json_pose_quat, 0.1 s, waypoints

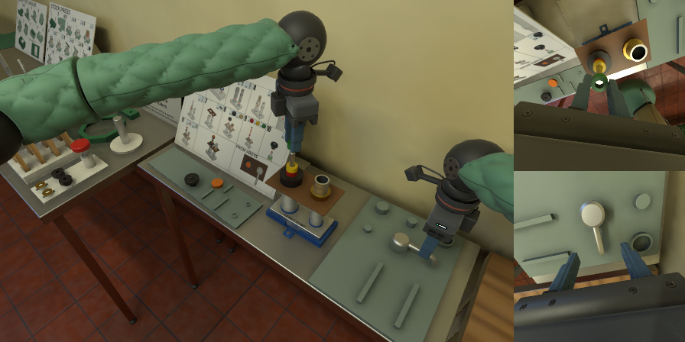R 742 -647 79, 0 0 -100, 86 -50 0, 65. L 837 -345 238, 0 0 -100, -91 -41 0, 25. Base. Camera 310 -368 637, 72 14 -68, 16 -99 -3
{"right": {"position": [0.742, -0.647, 0.079], "rotation": [0.001, 0.867, 0.499, -0.001], "gripper": 0.065}, "left": {"position": [0.837, -0.345, 0.238], "rotation": [0.001, -0.839, 0.544, 0.002], "gripper": 0.025}, "base": [0.000, 0.000, 0.000]}

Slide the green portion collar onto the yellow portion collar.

{"left": {"position": [0.838, -0.345, 0.223], "rotation": [0.000, -0.840, 0.542, 0.000], "gripper": 0.021}, "base": [0.000, 0.000, 0.001]}
